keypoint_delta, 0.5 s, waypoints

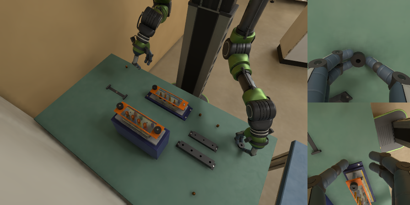R -68 619 629, 0 100 2, 74 -1 67, 37, tips 0 -28 146, 12 27 147, -12 26 147. L 399 745 224, -1 100 3, 27 3 -96, 21, tips 0 20 145, 12 -18 147, -12 -17 147. Base. Camera 763, -1 85 53, 100 2 0

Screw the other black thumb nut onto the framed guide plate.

R557530394521501494486499510t500500500i500500500m500500500 L475458517495499517508500486t500493498i500507498m500505498 B500501500
